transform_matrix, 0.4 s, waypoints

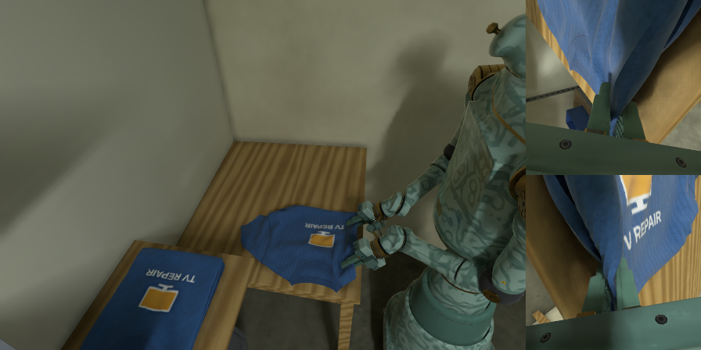R 392 -116 34, 76 0 -65, 65 0 76, 8. L 396 79 35, 75 20 -62, -64 -1 -77, 8. Base. Camera 391 760 1042, 27 -72 -64, -96 -25 -12
right matrix: 0.002 0.647 0.762 0.392 1.000 0.000 -0.003 -0.116 -0.001 0.762 -0.647 0.034; gripper: 0.008
left matrix: 0.161 -0.636 0.754 0.396 -0.979 -0.007 0.204 0.079 -0.124 -0.771 -0.624 0.035; gripper: 0.008
base: 0.000 0.000 0.000

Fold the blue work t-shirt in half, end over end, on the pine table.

right matrix: 0.002 0.648 0.762 0.392 1.000 0.000 -0.003 -0.116 -0.002 0.762 -0.648 0.035; gripper: 0.023
left matrix: 0.161 -0.638 0.753 0.397 -0.979 -0.007 0.203 0.079 -0.124 -0.770 -0.626 0.035; gripper: 0.023
